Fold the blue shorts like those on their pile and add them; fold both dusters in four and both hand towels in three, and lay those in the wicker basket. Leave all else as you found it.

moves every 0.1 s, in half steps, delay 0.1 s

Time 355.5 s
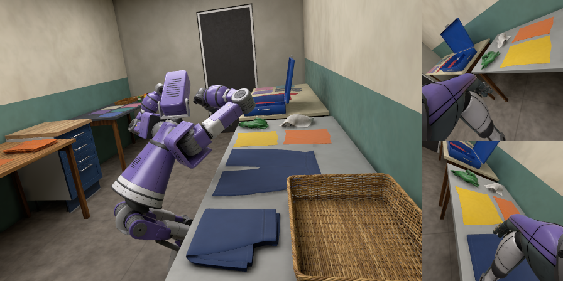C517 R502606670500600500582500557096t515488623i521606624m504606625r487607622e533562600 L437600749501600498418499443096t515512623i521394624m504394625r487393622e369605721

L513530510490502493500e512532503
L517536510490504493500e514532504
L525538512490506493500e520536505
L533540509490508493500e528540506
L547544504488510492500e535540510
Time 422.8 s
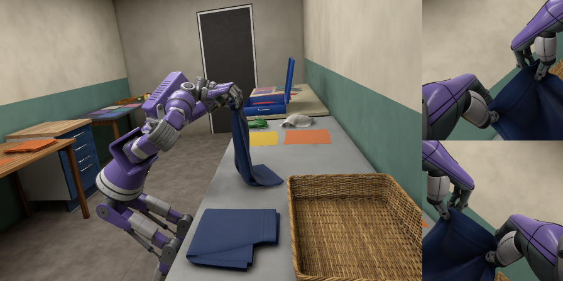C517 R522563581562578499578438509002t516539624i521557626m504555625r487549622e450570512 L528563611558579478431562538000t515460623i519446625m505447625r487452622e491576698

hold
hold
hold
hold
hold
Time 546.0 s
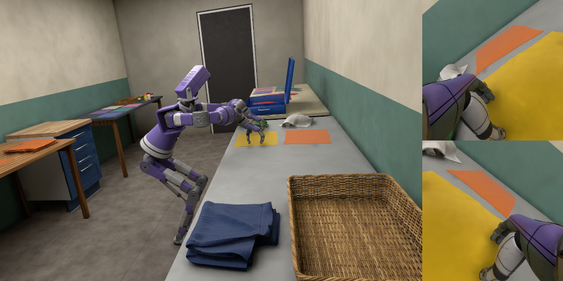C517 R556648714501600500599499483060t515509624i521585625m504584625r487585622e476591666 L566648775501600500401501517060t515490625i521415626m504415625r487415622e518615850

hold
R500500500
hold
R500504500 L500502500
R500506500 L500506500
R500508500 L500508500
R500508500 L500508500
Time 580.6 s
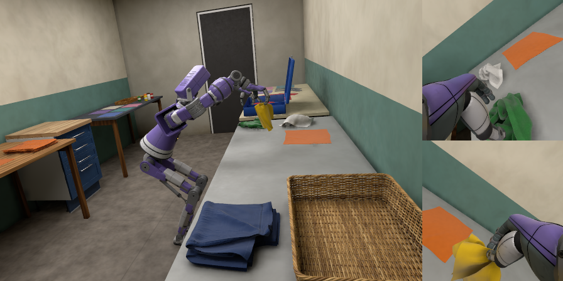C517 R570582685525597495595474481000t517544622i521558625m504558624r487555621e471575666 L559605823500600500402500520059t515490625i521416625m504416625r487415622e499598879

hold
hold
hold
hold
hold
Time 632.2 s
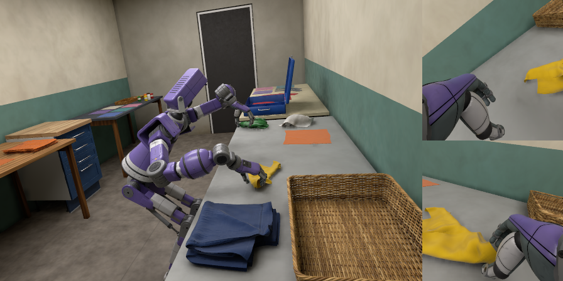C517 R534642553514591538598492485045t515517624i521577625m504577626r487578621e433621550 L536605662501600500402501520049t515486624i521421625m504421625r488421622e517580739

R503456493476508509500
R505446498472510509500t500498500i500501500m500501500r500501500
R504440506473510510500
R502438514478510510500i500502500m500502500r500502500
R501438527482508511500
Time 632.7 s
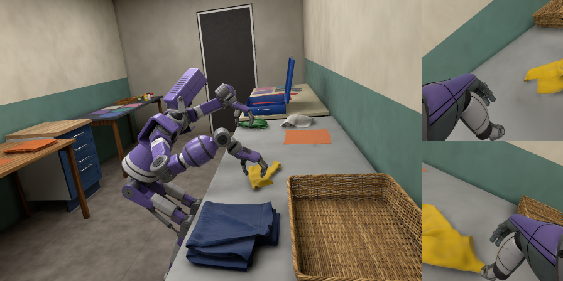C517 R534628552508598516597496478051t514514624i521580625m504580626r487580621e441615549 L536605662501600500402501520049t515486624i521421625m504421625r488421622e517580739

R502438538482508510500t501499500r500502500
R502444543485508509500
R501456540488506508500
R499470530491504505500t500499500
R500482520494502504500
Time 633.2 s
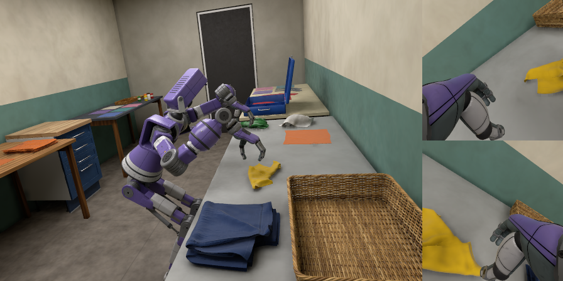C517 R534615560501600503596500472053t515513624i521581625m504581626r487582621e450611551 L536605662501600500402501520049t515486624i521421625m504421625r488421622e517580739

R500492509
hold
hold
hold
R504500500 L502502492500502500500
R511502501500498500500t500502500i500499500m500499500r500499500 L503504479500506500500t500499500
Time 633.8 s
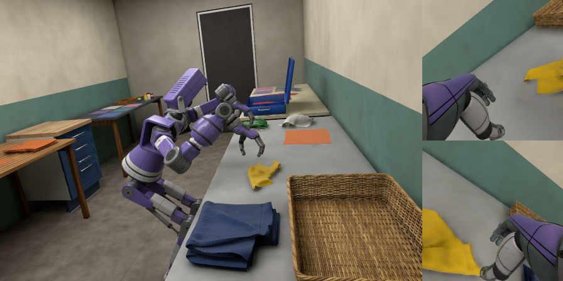C517 R534613563500600500596500471054t515512624i521581625m504581626r487582621e453609552 L536605662501600500402501520049t515486624i521421625m504421625r488421622e517580739

R519504502500496500500t500501500 L507512461500512500500
R527506504500496500500t500502500i500498500m500498500r500498500 L509518447500518500500t500498500r500501500
R535512505500494500500t500505500i500497500 L511528432498524499500t500499500i500501500m500501500
R539520502500492500500t500502500i500498500m500497500r500498500 L512536422498528499500t500499500i500502500m500502500e511518452
R539530502501492498500t500503500m500498500r500498500 L512544422500530500500t500496500r500501500e510524454
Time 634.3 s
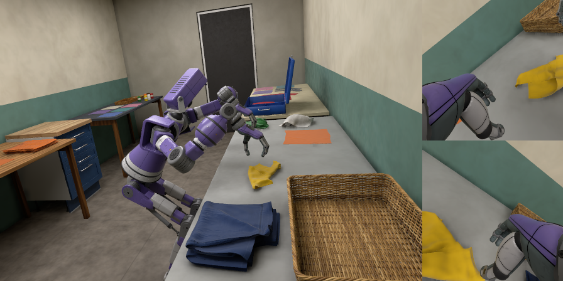C517 R540614563500600500597501474050t515514624i521579625m504580626r487581621e458610554 L538609650501600500405501533048t515484624i521421625m504421625r488421622e519583731

R537534501499492497500t500507499i500496500m500497499r500496500e518520513 L513548424500530500500t500499500i500502500r500502500e508528458
R533538504498492499500t500501500i500499500m500499500r500497500 L512554435498530499500t500496500m500501500e508536464
R530542503500492500500t500505500i500497500m500497500r500497500 L512558440498532499500t500499500m500501500r500502500e506538472
R526546501501492498500t500499500m500498500 L510558450498532499500t500496500i500502500m500501500
R522548501501492498500t500502500m500499500r500497500 L509562456498532499500t500501500m500502500
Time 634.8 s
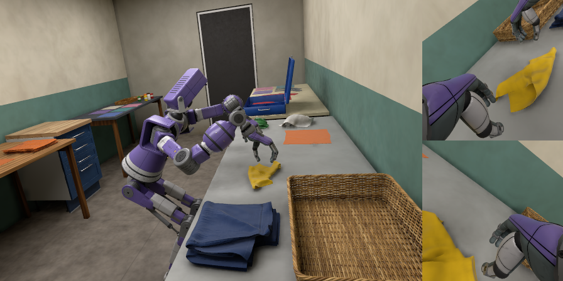C517 R549623564500600500598500481042t515519624i521576625m504577625r487577621e462614557 L542622632500600500418500557042t515481624i521424625m504424625r488423622e521590720

R517554501500492500500t500507499i500495500m500498500 L510568465498526499500t500501500i500501500m500501500
R513556500500494500500t500499500i501500500m500499500r500498500 L510568474500520500500t500501500r500501500
R509556500500496500500t500503500i500498500m500498500 L507564481500514500500
R505550498498496499500t500498501m500498500r500499500 L505554489500510500500
R503536499 L502538495498506499500e499518502
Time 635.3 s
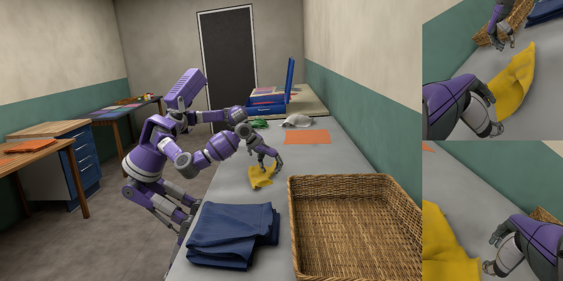C517 R554639564500600500599500488036t515523624i521573625m504574625r487574621e461620558 L544641623500600500433500574041t515481624i521425625m504425625r488425622e522603716

R503524499 L502526496498504499500e499508502
R502510501501500498500
R500504500
hold
hold
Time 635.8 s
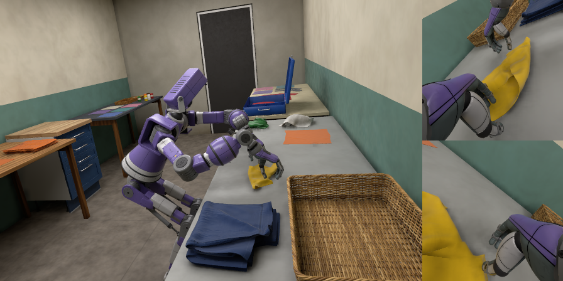C517 R554643564501600500599499489035t515522625i521572625m504572625r487573621e460622559 L544645622501600499435501576041t515481624i521425625m504425625r488425622e522604716

R500502500 L500502500
R502506501 L500504500
R502512501 L500508500
R504516502 L502510501502500501500
R504516502 L502510501
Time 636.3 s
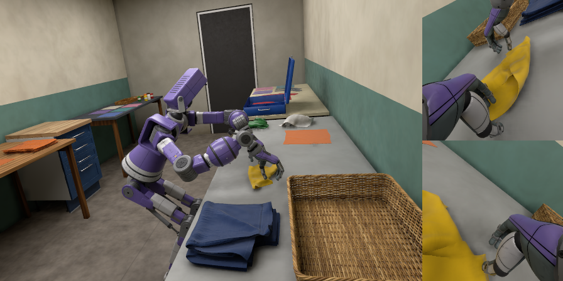C517 R554645564501600500599499489035t515522625i521572625m504572625r487573621e460622559 L544646622500600499435501576041t515481624i521425625m504425625r488425622e522604716

R503516503 L500510500
R501514503 L500508500
R500510500 L500506500
hold
hold
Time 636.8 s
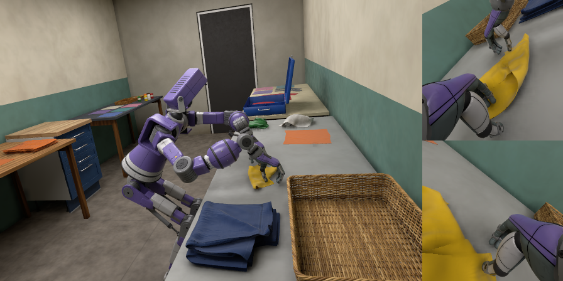C517 R555648564501600500599499489035t515522625i521572625m504572625r487573621e460624559 L545649622500600500435500576041t515481624i521425625m504425625r488425622e521605716

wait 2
R500504500 L500504500
R502506501 L500506500
R500508500 L500508500
R500506500 L500508500
R500506500 L500508500
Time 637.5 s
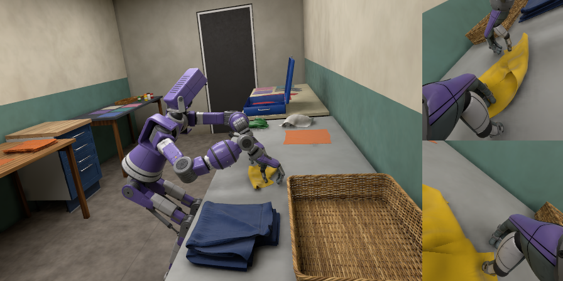C517 R555649564501600500599499489035t515522625i521572625m504572625r487573621e460624559 L545650622500600500435500576041t515481624i521425625m504425625r488425622e521606716

R500508500 L500506500
Rt499499499 L500508500
hold
Lm500500501
hold
R500508500t499499501
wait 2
Rt500498501 Lm501500500
hold
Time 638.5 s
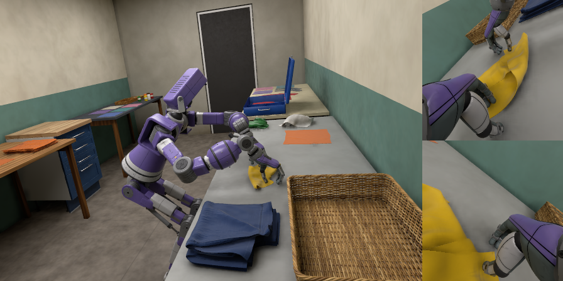C517 R555649565501600500599499489035t515522624i521572625m504572625r487573621e459624559 L545650622501600500435501576040t515481624i521425625m504426625r488425622e521607716

Lt500499500m501500501
hold
Rt500497500
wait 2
R501508498499500502500 Lm500499501
R501508498501500503500
R500508500501500503500 Lm499499501
R500510500
R500508500499500502500t500500501r500496500 Lt500498500m499500500r500504500
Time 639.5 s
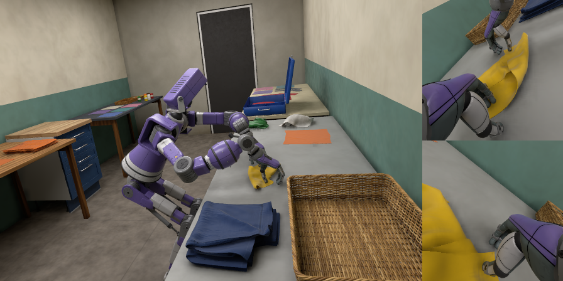C517 R555650565499600500599501489035t515522624i521572625m504572625r487573621e460624559 L545650622501600499435501576040t515481624i521425625m504426625r488425622e521607716

R498508499t501507499i500496499m500498499r500494500 L501508498t501493499i500503500m500502500r500506500
R496508500t500503500i500496500m500496500r500497500 L503508497t501488498i500506499m500503499
R494508499t500505499i500498500m500498500r500497500 L504506495500500500500t502482496i500509498m500505499
R496508500t500500501i500501501 L504506495t501487497i500508499m500505499r500502500
R496508500i500501500r500497500 Lt501489497i500508499m500505500r500503500
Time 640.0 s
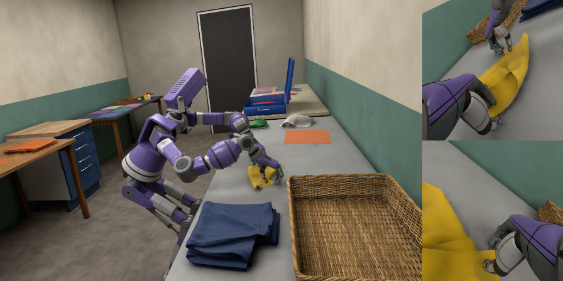C517 R554650565498600500599502489028t515526624i521569625m504569625r487568621e460624559 L545650621501600499435501576021t516467622i521432624m504430624r488431622e521607716

R496508500t500503500i500497500m500498500r500497500 L503504497t499509503i500496502m500499502
R496508500t501510497i500492498m500495499r500497500 L504506495t498509504i500499502m500502502
R496508500t501512497i500491498m500494499 L505506494t499506503i500501501m500502501r500503500
R496508500t500501501i500498500m500497500r500498500 L504508495m500503501
Ri500500502m500497501r500497500 L504510495t500495499m500501500r500505500
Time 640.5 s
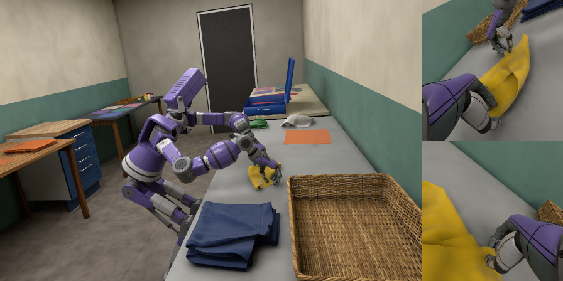C517 R553650565499600500599501489012t516536622i521562624m504565624r487564621e459624559 L546650620501600499435501576020t515471624i521436625m504435625r488435622e521607715

R496506500t499496503i500500502m500497501 L504508495t501487497i500505499m500502500r500505500
R496508500t499498502i500497501m500496501r500496500 L504508495t501484496i500507498m500502499
R494510499t499501501i500495500m500495500 L504506495t501484495i500508498m500503499
Rt500504499i500494498m500497499r500495500 L503506497t501488496i500507498m500503499r500502500
Rt501512496i500490497m500495498r500495500
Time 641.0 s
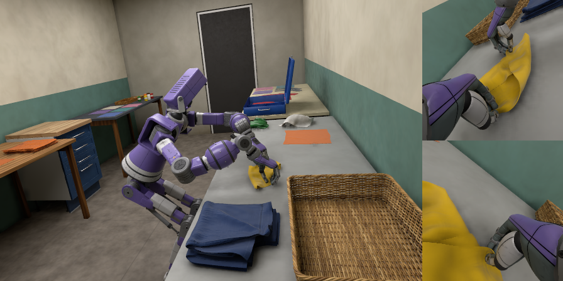C517 R552650565499600500599501489007t516537624i521560626m504560626r487559621e457624558 L547650619501600499435501576002t516457621i521442624m504439623r488440622e521607713

Rt501517494i500489496m500494498r500495500 L501508498i499506498m500503500r500502500
R500508500 Lt501491497i499507498r500502500
hold
Ri499491497m500497499r500498500 Li500508498m500503499
R501508498t502512495i499490497 Lt501490496r500501500
R501510498 Lr500501500
Rt502513495m501497499r500499500 L500508500t501489496i499509497m501504499
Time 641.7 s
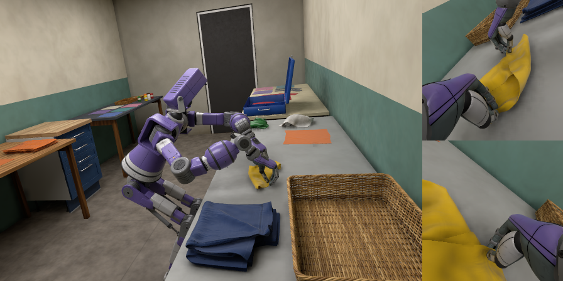C517 R551650565499600500599501489000t515543622i521555625m504554624r487552622e457624558 L547650619501600499435501576000t516457622i521442624m504441624r488444622e521607713

Rr500499500 Lr500501500
Ri499490496
R501508498t502514494m500496498r500499500 Lr500501500
L502508501
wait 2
R498504499 L500506500502498501500
R496496500 L501502503
R488484501499502497500 L500496504501494498500
R483468503500504496500 L499488506499490497500i500510497
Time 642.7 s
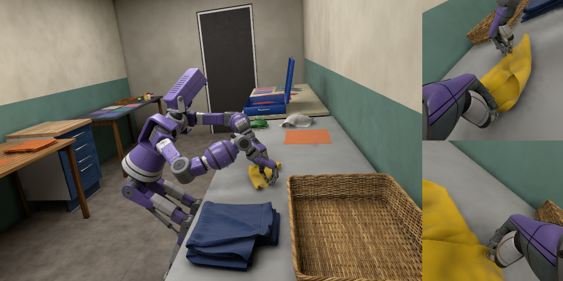C517 R551650565498600500599502489000t515543622i521555625m504554624r487551622e457624558 L547650619501600499434501576000t516457622i520442625m505442624r488445622e521607713

R479456503498506495500 L498478508500488496500m500503499
R478446505498506495500 L499468511500486496500t501489495r500501500
R478442505499504493500 L501462516500484496500t501488495m500503499
R480442506499504493500 L503456517498482495500
R481446509499504493500 L503452517498480495500m500503499
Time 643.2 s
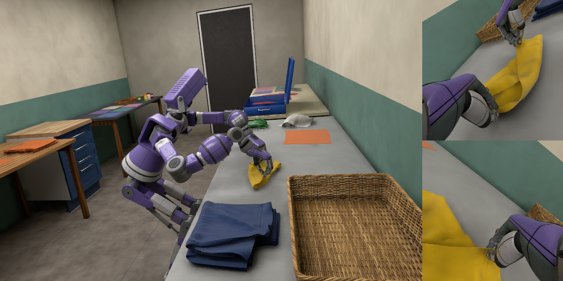C517 R546638566504600499599496484000t516544622i521555625m504553624r487551622e452620554 L547644622504600499426504568000t516457622i521442625m505443624r488446622e522603714

R482446511499502493500 L504446520498478495500i500510496
R484448515499502493500 L506442520496480494500e501464507
R487448518499502493500 L507438523497480492500e500462509
R489446519499502493500 L509434524497478492500e498460508
R491448520501502494500 L509434524496478494500
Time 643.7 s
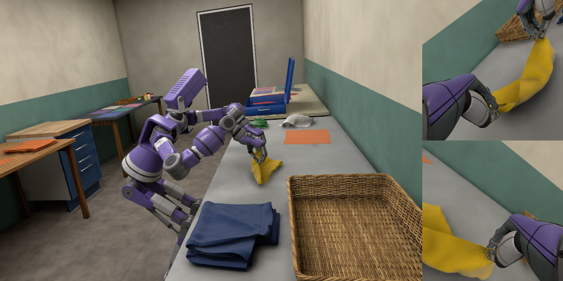C517 R542624569511599497598489482000t515544622i521555625m504553624r487551622e451616553 L549629627511599498416510553000t516456622i522442625m505443624r488446622e522596717

R494450522501502494500 L511434525496478494500
R499450522499502493500 L511440525498480495500
R502448519497502492500 L512440523497486492500
R505450518497500492500 L512444521497492492500
R509450519498500490500 L516444523496494489500
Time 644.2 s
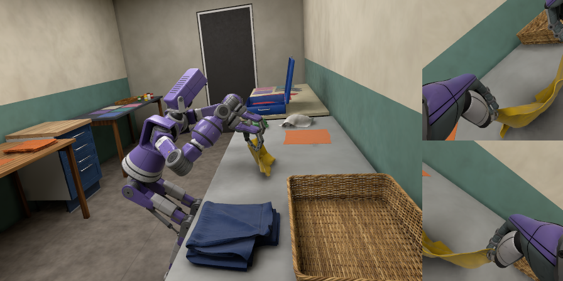C517 R541610574517598496596482480000t516544622i521555625m504553624r487551622e455612553 L552613633517598497408517536000t516456622i522442625m505443624r488446622e521587718

R511452518498500490500 L519446522496494489500e495472515
R516452518498500490500e531488514 L521448521498494490500e493470515
R518452517498500490500 L524448520497496492500e494476513
R523452517498500490500 L528448520495496491500e494478513
R526452516498500490500 L530448520496494489500
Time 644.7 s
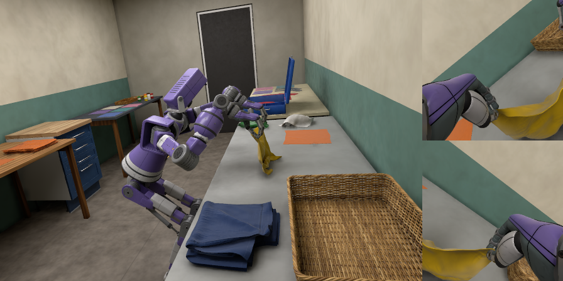C517 R544597579526596494594473481000t515544622i521555625m504553624r487551622e462608556 L557598639526597495409526531000t516456622i522442625m505443624r488446622e519580722

R529452518498500490500 L531448519496494489500
R531452519498500490500 L534448518495496491500
R536452518498500490500 L538448517495496491500
R538454517498500490500 L540452518498494490500
R542454519498500490500 L541452517496494489500
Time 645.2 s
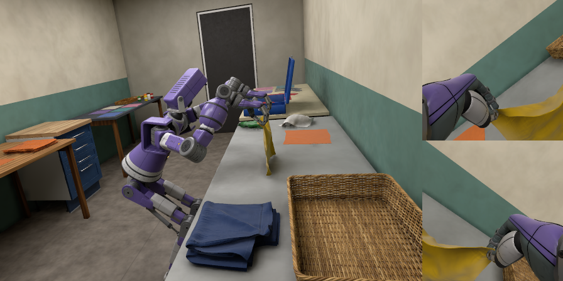C517 R552584584534594493592465481000t515543622i521555625m504553624r487551622e471602562 L566584644534594492410535526000t516456622i522442625m505443624r488446622e518576724

R544454520498500490500 L541452517496494489500
R547456517499500488500 L543454517496496489500
R549456518499500488500 L543454516496496489500
R543464516498500490500 L538462513497496492500
R536470512 L533470511498496495500e494484495
